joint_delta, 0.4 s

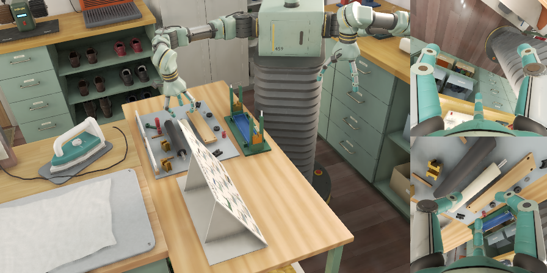R joints 95 59 -86 83 -123 124 22, 501 -400 1048, -10 12 -99, -76 63 15, 68, tips 0 -42 147, 37 21 147, -36 21 147. L joints 109 47 -81 117 -115 130 -62, 400 210 1154, 0 0 -100, 0 -100 0, 142, tips 0 82 147, 71 -41 147, -71 -41 147. Torso joints 400. Base. Camera 1751 65 1875, -77 -23 -59, -23 97 -9

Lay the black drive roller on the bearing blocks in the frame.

R421491527474442404677499t500500500i500500500m500500500 L500500500500500500500500 B500500500
